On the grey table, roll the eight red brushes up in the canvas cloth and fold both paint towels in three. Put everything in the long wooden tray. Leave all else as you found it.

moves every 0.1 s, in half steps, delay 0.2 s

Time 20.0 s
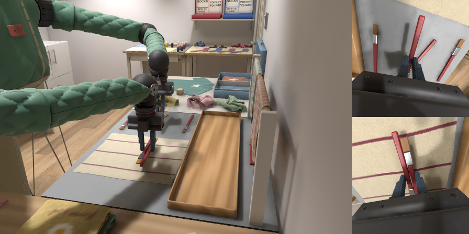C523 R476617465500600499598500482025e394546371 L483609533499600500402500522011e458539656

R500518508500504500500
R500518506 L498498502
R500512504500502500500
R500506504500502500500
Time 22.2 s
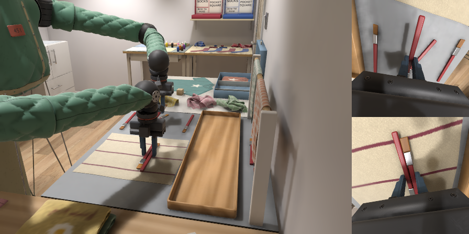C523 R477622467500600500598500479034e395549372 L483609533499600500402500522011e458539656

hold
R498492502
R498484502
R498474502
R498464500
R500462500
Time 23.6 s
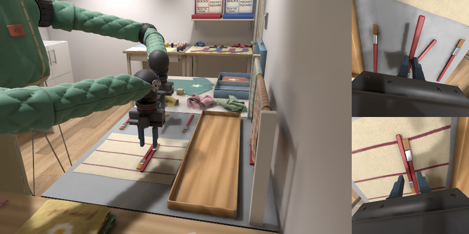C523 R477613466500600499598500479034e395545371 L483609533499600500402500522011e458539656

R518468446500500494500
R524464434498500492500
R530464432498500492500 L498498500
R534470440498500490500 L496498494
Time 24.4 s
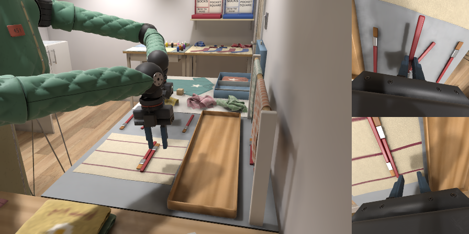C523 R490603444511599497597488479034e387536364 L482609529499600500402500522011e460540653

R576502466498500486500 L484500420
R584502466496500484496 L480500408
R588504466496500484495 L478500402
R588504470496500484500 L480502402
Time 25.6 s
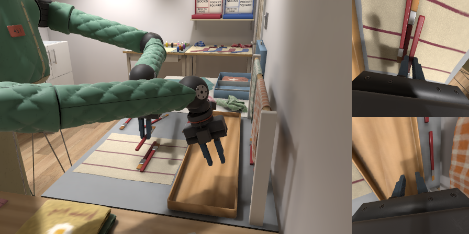C523 R530607428533594492592466480026e400540373 L473612476499600500402499522011e468547602

L494510482
L494516486
L494520488
L496522492
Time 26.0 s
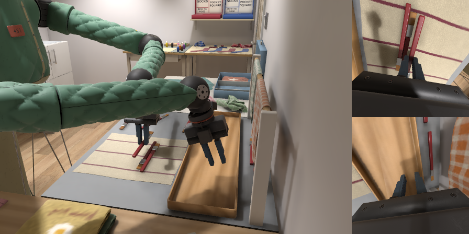C523 R530607428533594492592466480023e400540373 L472614470499600500402500522011e468548597

L496518494
L496514496
L498508496
L498502498
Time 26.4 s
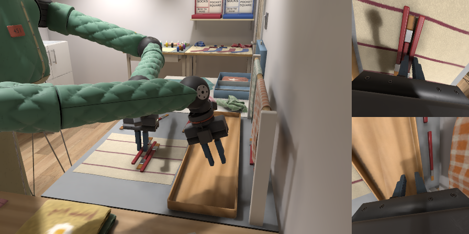C523 R530607428533594492592466480023e400540373 L471619469499600500402499522011e467551595

hold
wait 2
L498498502
L498500502500500500509
hold
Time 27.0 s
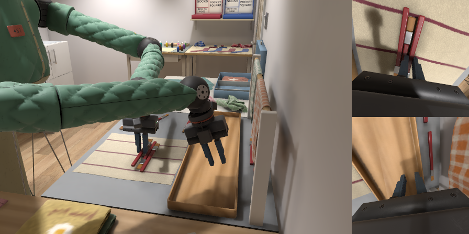C523 R530607428533594492592466480023e400540373 L471620468500600500402500522011e467551594

hold
hold
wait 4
R500496502500500496500 L498484504
R504498500498500494500 L498470508
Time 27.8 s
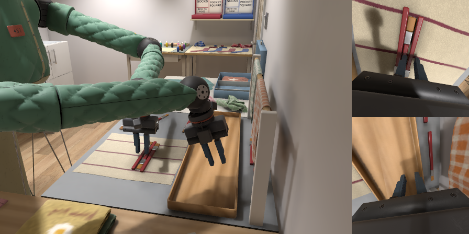C523 R530607428533594492592466480023e400540373 L471620468499600500402499522020e467551594

R510498500498500492500 L500464512
R518498500498500488500 L500468516
R524500498496500486500e512508512 L500478524
R526502496496500484500e512508512 L500490534500502500500
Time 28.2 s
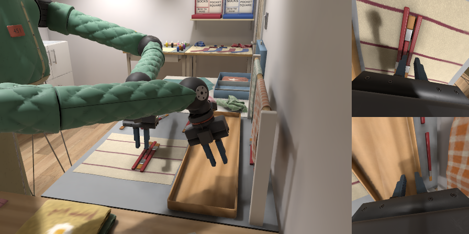C523 R533607427539592491590460480023e400541373 L471614470500600500402500522020e468548596

R528500496496500482500 L502498548500504500500
R530502496496500482500 L502498560500506500503
R532502498496500484500 L504496574500508500500
R532502496496500486500 L504496584500510500500
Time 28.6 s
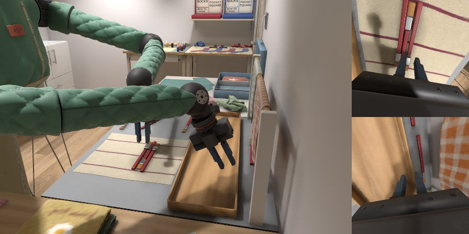C523 R540608426550586489584448482023e400542374 L472613480500600500403500525023e468547605

R530502494498500488500 L506498594500512500500
R526502494498500492500 L508498600500514500500
R526504496 L508498602500514500500
R526506496 L508496604500514500504
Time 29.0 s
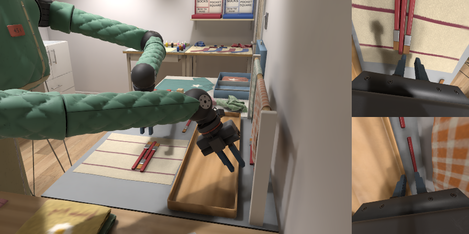C523 R545610425556582488580443483023e402544376 L473614497500600500405500532023e467545623

R528508496 L508498602500514500500
R528508494 L508498602502514500505
R526508496 L506498594502514500500
R522510496 L506496588500512500500
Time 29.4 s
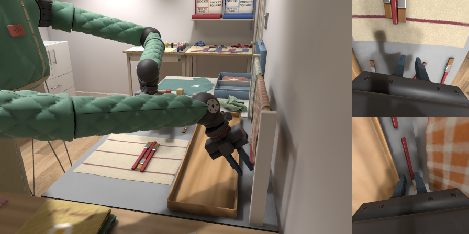C523 R552612423556582487580443483023e406546379 L475614518500600500409500542028e463542643

R516510496 L504498578500512500500
R512508498 L504498570500510500500
R508506500500500500500 L502498554500508500500
R506508500500500502500 L502498540500506500500
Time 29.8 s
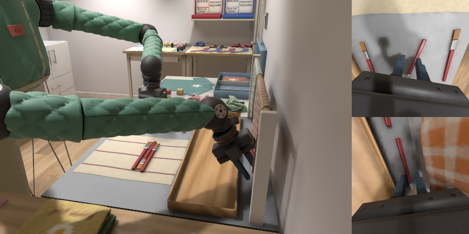C523 R556615422556582487580443483023e409547382 L476614534500600500413501549028e457540658

R504506500502500504500 L500504526500506500500
R502506500502500508500 L500510518500506500500
R500504502502500508500 L498520514
R500504502500500508500 L498524512500504500500
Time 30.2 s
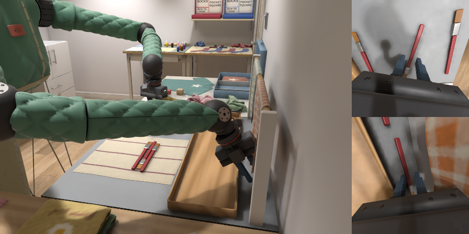C523 R557617422553584488582445482023e410547384 L477615540500600499415500553028e455539664

R500502502500500506500 L498528512
R500498502500500504500 L498528510500502500500e500510494
R498498502 L498524508500502500500
L498516504
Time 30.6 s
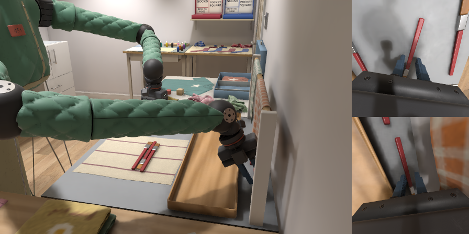C523 R558618422550586489584449482023e412547385 L477621542500600500416500555028e454541665

hold
L498500502
hold
hold
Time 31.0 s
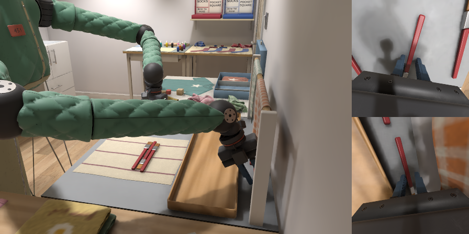C523 R557618422549586489584449482023e412547385 L477623543500600500417500555028e453542665

hold
R498496502502500504500
R498498502502500506500
R498500502502500510500
R496502502502500516500
R498502502504500518500
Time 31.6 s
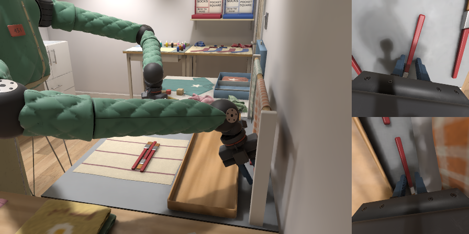C523 R557619422546588490586453481023e414547386 L477623543500600500417500555028e453542665

R498502504504500518500
R498502502504500516500
R498500500502500514500
R496500502502500512500
